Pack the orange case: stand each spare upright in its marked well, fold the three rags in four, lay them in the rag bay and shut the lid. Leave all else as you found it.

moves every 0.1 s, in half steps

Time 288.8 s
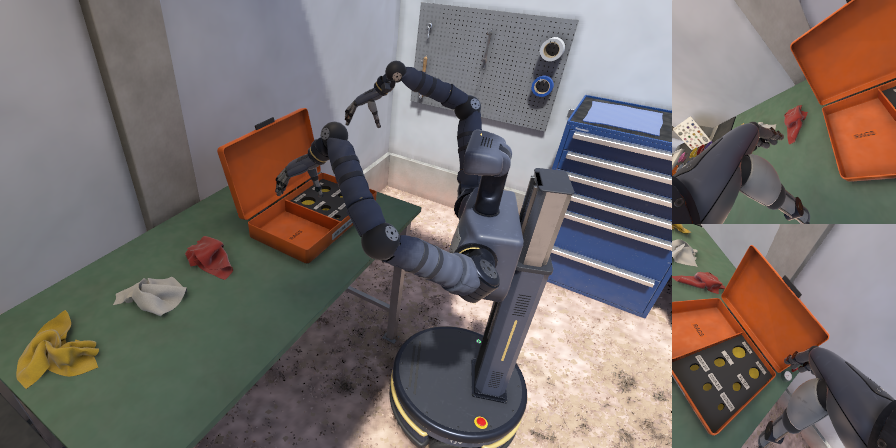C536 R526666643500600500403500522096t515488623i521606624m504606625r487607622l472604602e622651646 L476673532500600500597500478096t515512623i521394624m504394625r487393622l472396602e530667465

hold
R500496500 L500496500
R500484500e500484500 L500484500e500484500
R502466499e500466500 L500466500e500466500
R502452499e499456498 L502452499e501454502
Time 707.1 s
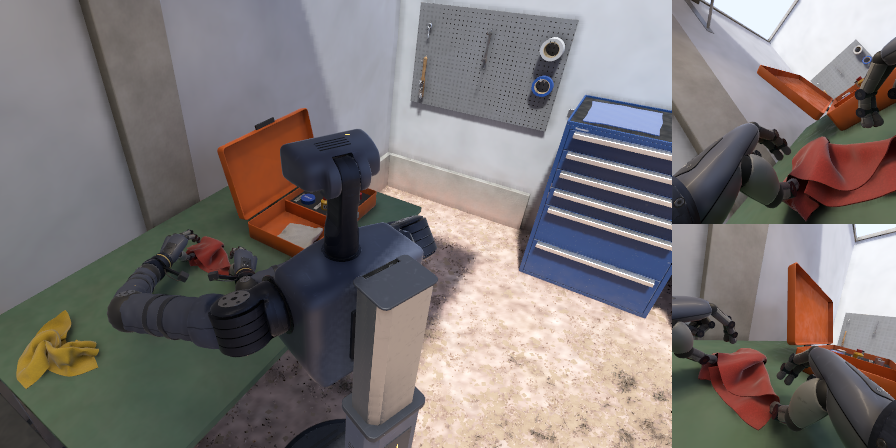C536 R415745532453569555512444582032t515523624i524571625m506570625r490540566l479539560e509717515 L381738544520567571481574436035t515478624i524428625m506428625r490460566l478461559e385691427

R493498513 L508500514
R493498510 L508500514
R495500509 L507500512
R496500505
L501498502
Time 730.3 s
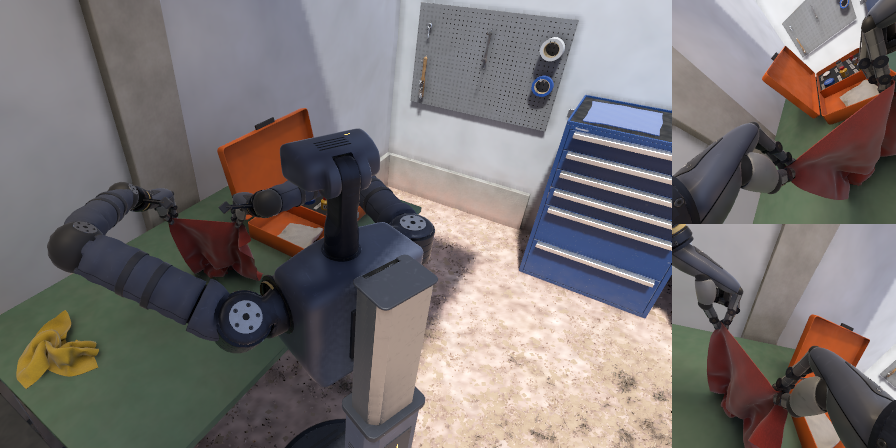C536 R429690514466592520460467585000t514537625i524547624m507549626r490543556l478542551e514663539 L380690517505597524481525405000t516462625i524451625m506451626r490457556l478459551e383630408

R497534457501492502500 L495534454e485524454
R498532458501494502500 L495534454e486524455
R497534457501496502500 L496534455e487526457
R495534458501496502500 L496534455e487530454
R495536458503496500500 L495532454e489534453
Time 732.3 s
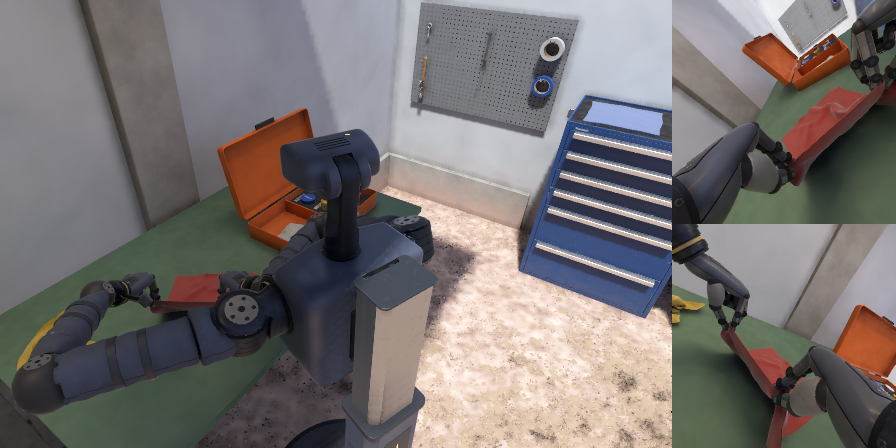C536 R424725470461591516446464576000t514537625i524547625m507549626r490543556l478542551e491696515 L376725468504596526483527405000t516462625i524451625m506452626r490457556l478459551e383664359

R498514481e504536482 L497514477
R499510488e503524488 L499508486
R501506494 L501504494
hold
R502500499 L500500500500498500500
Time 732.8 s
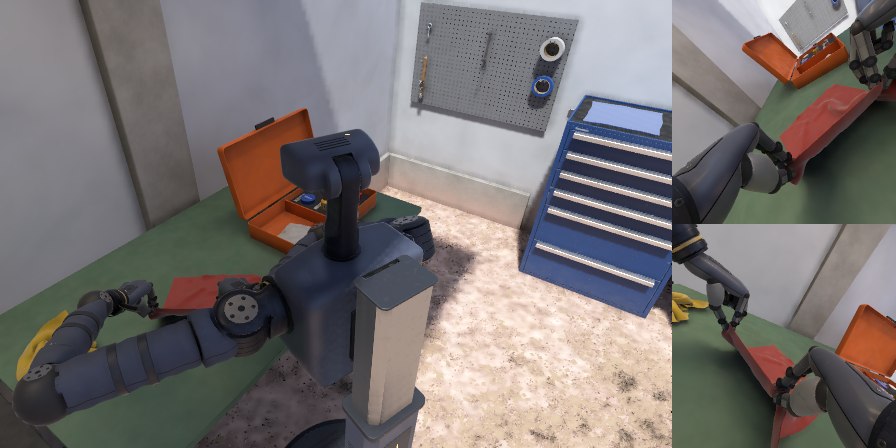C536 R424728467461591516445464575000t514537625i524547625m507549626r490543556l478542551e492702512 L375728465504596527483527405000t516462625i524451625m506452626r490457556l478459551e385665356

hold
hold
hold
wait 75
R500496507e509506505 L500496507
R501492517497498500500e517508512 L501492517497500500500
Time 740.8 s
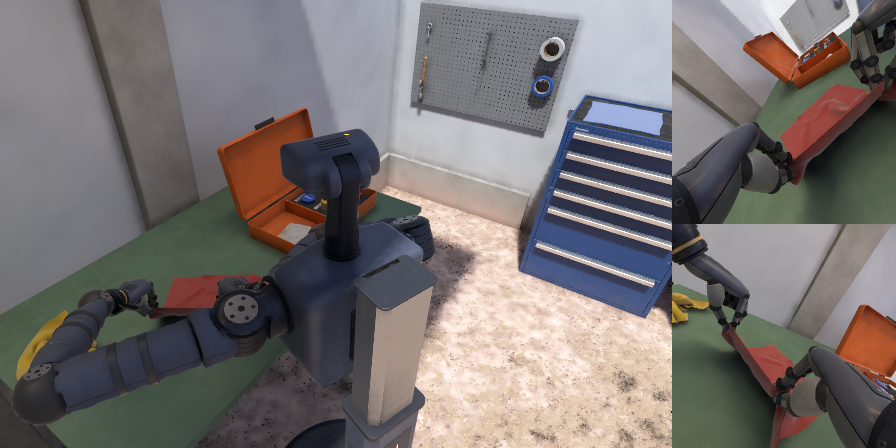C536 R424727467461591515445464575000t514537625i524547625m507549626r490543556l478542551e492702512 L375727466504596527484527405000t516462625i524451625m506452626r490457556l478459551e385665356

R504486528496498498500e521502521 L500486530494500499500
R504484538495498496500 L502482542493502500500
R502482542495498496500 L503482546491500502500
R503484543494498495500 L503484546492500503500
R504488545495498494500 L503488546494498502500
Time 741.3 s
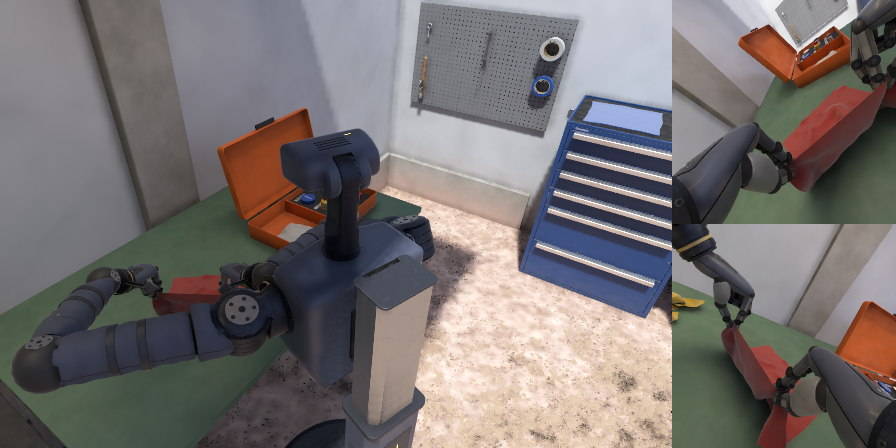C536 R424723477464593510442470576000t514537625i524547625m507549626r490543556l478542551e499701519 L376723477503598520483521404000t516462625i524451625m506452626r490457556l478459551e380660367

R504492548496498495500 L501492547494498502500
R502496549495496496500 L502496549493498500500
R502500549495496496500e537490532 L502500549493496500500
R502502549495498496500e534484532 L502502549496496501500
R502504549495498496500e536490528 L501504547496496501500
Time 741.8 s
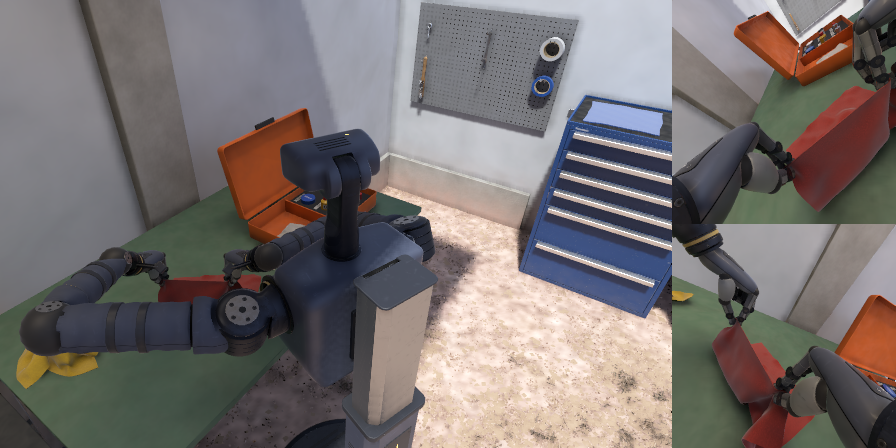C536 R425723489468595505439475575000t514537625i524547625m507549626r490543556l478542551e508699528 L376723488503599515486515402000t516462625i524451625m506452626r490457556l478459551e376655382

R501510547495498496500 L501510544496496501500
R501516544496498495500e535512513 L501516544
R501518544496498495500 L500518546497498502500
R500520543495498496500 L499520544497496502500
R499522544496498498500 L499522541
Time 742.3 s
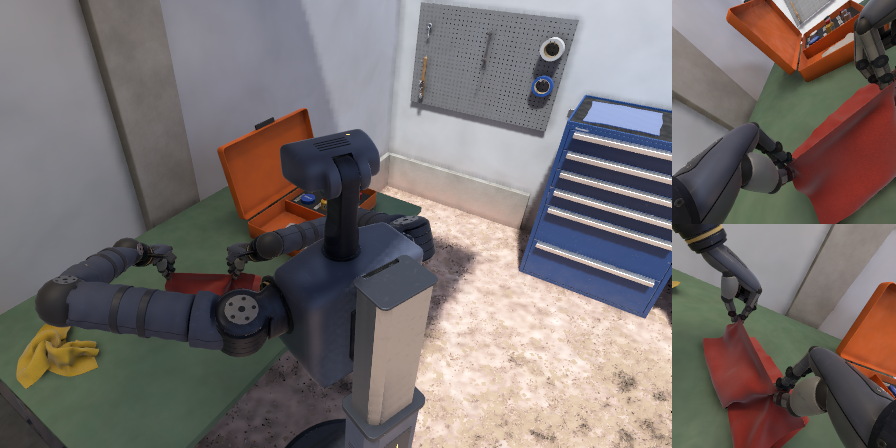C536 R425727502472596500437481575000t514537625i524547625m507549626r490543556l478542551e517700532 L376728501501599511489511401000t516462625i524451625m506452626r490457556l478459551e375653397

R499526541496498498500m498492496 L500524540497498500500
R501528537496500495500 L499528538
R501530534498500497500 L500530536
R500530530496500498500 L499528528
R500526526 L500524523
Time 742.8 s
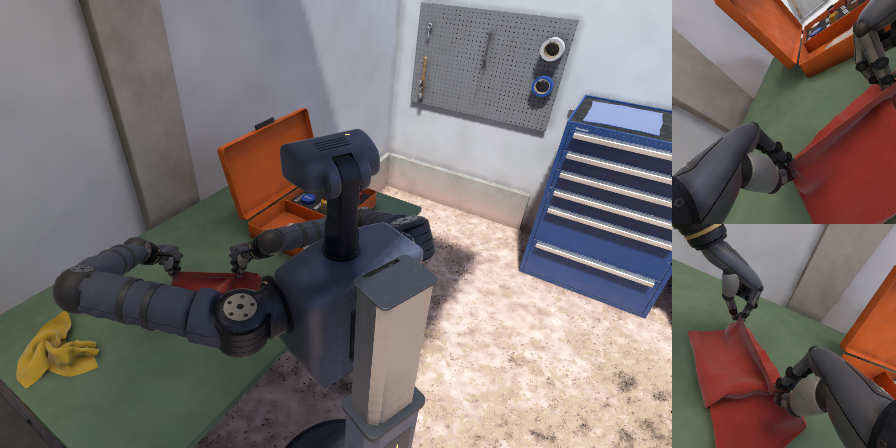C536 R425735510474597497436485575000t513537625i524547625m506549626r490543556l478542551e523701534 L376734510502599510490510401000t516462625i524451625m506452626r490457556l478459551e376657409

R499518518499498498500 L499518516
R500512510 L499512511
R501506504500500500500 L499506506
hold
hold
hold
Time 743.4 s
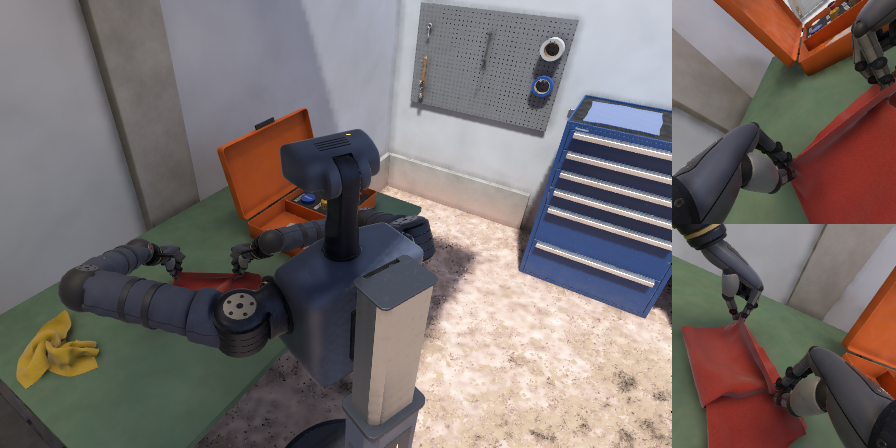C536 R425737513475597496436486575000t513537625i524547625m506549626r490543556l478542551e525702534 L376737512501599510490510401000t516462625i524451625m506452626r490457556l478459551e376659412

R501502502500502500500 L500502503
R501506504500506500500 L500506503500498500500
R500510507502510499500 L499510506
R502512509502512499500 L499512508500498500500
R501514512502514499500e492502496 L500516510500498500500
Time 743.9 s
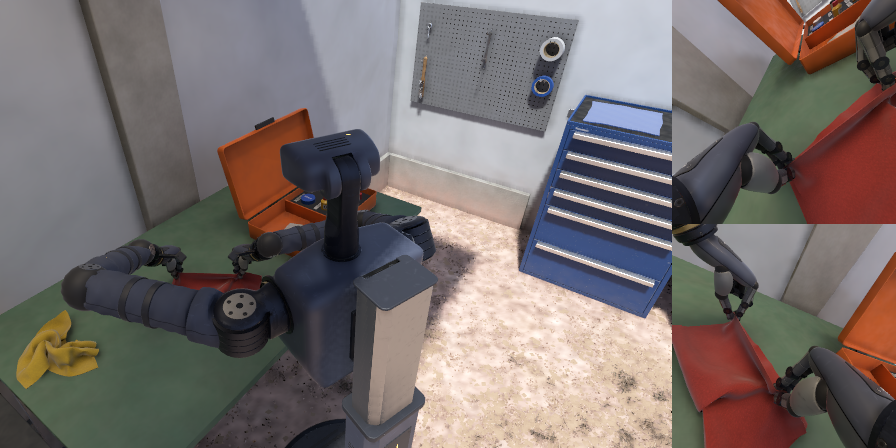C536 R425739515475597499440486579000t513537625i524547625m506549626r490543556l478542551e524703533 L376739514501599510491510401000t516462625i524451625m506452626r490457556l478459551e376660414

R501518514500516497500 L500518510500498500500
R501516514500516497500 L500518510501498502500
R503516513502516499500 L500514510501498502500
R503512510502512499500 L499512508500498500500
R502510509502510499500 L500510507500498500500
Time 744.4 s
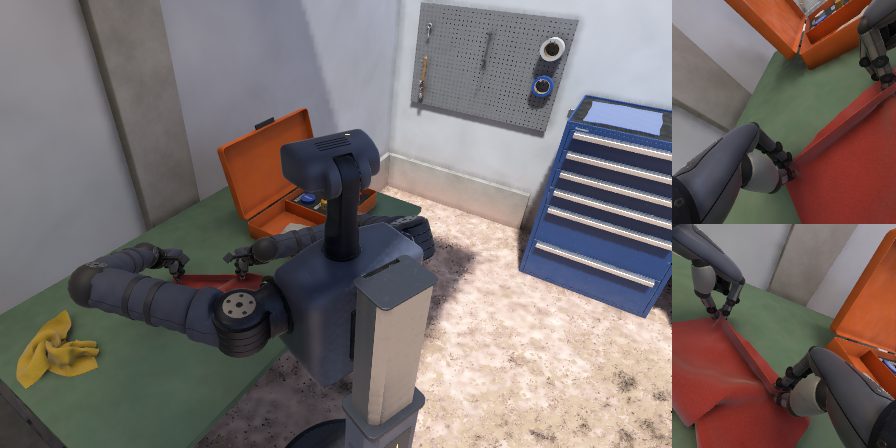C536 R425744519477597503452486587000t513537625i524547625m506549626r490543556l478542551e522705531 L376744517501599511493511401000t516462625i524451625m506452626r490457556l478459551e377662417

R500508507502508499500 L501508504500498500500
R501506504 L500504503
R501502502500502500500 L498502501
hold
L500500500
hold
Ri498495498m500493496 Lt500488496i498506498
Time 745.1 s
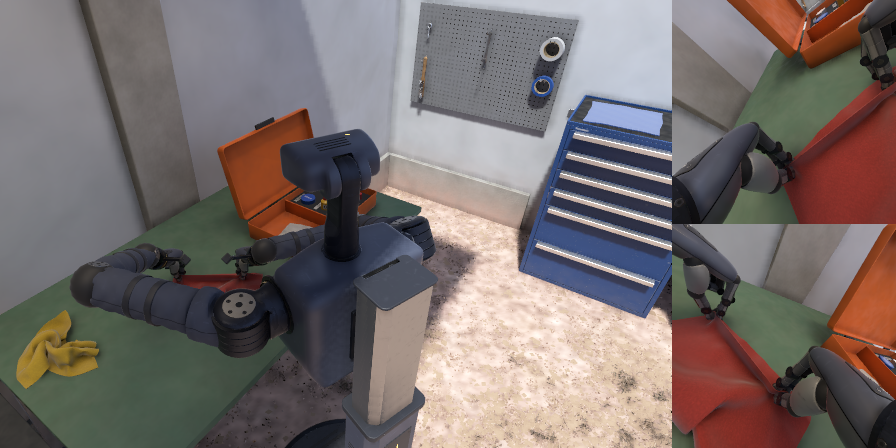C536 R425745520478597504455486588000t513537625i524547625m506549626r490543556l478542551e521706530 L376745517501599511493511401000t516462625i524451625m506452626r490457556l478459551e377662418

R503502498503502500500t502505498i501505501m501504499r500499502l500499501 L500500497503500500500t500498499i500496501m500496500r500501502l500500501
R506502498503504500500t501485500i503526504m501523501r500498506l501499503 L502500496506500501500t499517500i502475503m501476501r500502506l501502505
R503500500504504502500t501471500i501533502m500534500l501497506 L502500499506500501500t499529499i501468501m500465500
R499498506504504502500t500471499i499532499m499526499l501498507 L502500503504500499500t500528500i501469499m499474500l501502506
R498500507504504502500t500482499i498518497m499516498r500500502 L502500506506500498500i498482496m499483498r500500502
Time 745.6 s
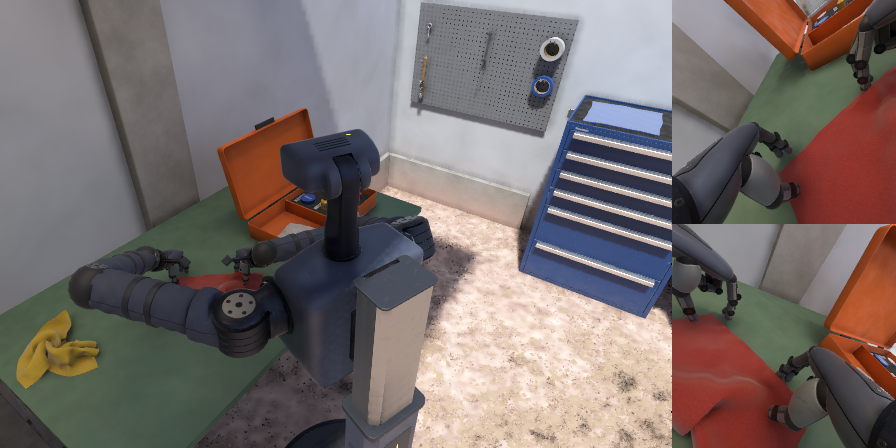C536 R426745520477597507458483589050t515514625i525578628m507580626r490541562l479539557e521706530 L376745517500599514493514401051t515487625i525422628m506420626r490459562l479461557e377663417

R498500507504504502500t500493499i499509498m500507499r500500502l500500502 L500500507507500500500m500493499r500500502l500500502
R498498507504504502500r500500502l500500501 L499498508507500500500r500500502l500500501
R498498507504504502500r500500502 L500498507r500500502
R499498508504504502500r500500502 L502498509504500499500r500500502
R500498510504504502500r500500502 L503498510507500500500
